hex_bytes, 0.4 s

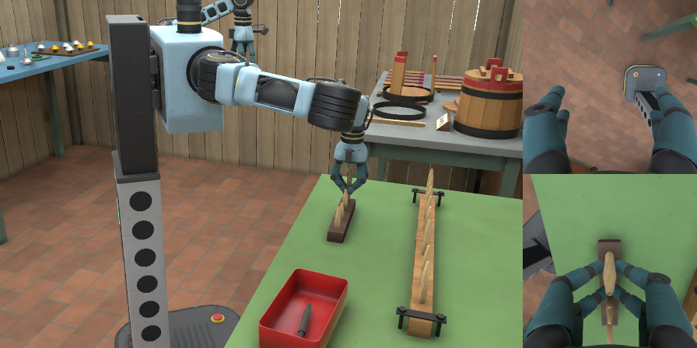R 241 564 1285, 0 100 0, 95 0 -30, 9, tips 18 -13 130, 19 12 131, -19 8 128, -19 -5 128. L -60 337 1819, 0 100 0, 31 0 -95, 112, tips 19 66 131, 19 -66 131, -19 -66 131, -19 66 131. Base. Camera 642, 1 38 93, 100 -1 0

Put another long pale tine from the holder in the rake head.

7FC807457800800800FFF800800800800800800800800800800800800800800800800800800000800800800800800800800800800800800800800800800
